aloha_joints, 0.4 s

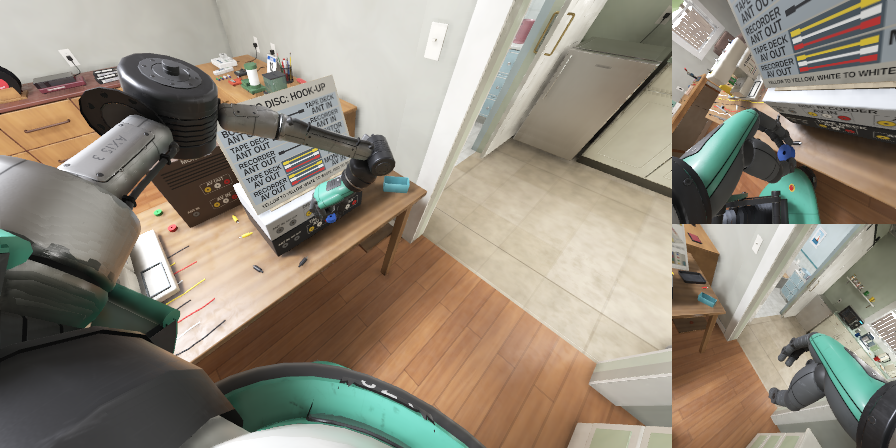R joints 93 113 -47 128 103 -80 20, 314 -398 544, 14 0 -99, 99 0 14, 44, tips 16 17 125, 24 76 125, 6 76 125, -10 40 66, -21 39 59. L joints 96 25 -116 85 86 -101 165, 469 187 192, 0 0 -100, 28 -96 0, 20, tips 15 -27 124, 24 -59 125, 6 -65 125, -10 -43 56, -22 -42 51. Torso joints 332. Base. Head 20 48. Camera 94 27 643, 59 23 -77, 34 -94 -2
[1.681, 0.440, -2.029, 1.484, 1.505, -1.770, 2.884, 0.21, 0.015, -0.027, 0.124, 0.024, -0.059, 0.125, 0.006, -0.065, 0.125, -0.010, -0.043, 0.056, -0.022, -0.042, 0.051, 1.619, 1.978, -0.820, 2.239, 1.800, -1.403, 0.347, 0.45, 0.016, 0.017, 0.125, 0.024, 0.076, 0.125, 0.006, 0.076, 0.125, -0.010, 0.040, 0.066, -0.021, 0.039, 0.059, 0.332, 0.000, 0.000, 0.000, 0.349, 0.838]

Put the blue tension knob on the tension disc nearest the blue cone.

[1.679, 0.439, -2.029, 1.478, 1.505, -1.769, 2.880, 0.05, 0.016, -0.039, 0.121, 0.023, -0.055, 0.123, 0.006, -0.058, 0.122, -0.010, -0.044, 0.056, -0.021, -0.042, 0.051, 1.615, 1.972, -0.819, 2.237, 1.796, -1.404, 0.350, 0.46, 0.016, 0.017, 0.125, 0.024, 0.076, 0.125, 0.006, 0.076, 0.125, -0.010, 0.041, 0.065, -0.021, 0.039, 0.059, 0.332, -0.072, 0.073, -0.072, 0.349, 0.838]
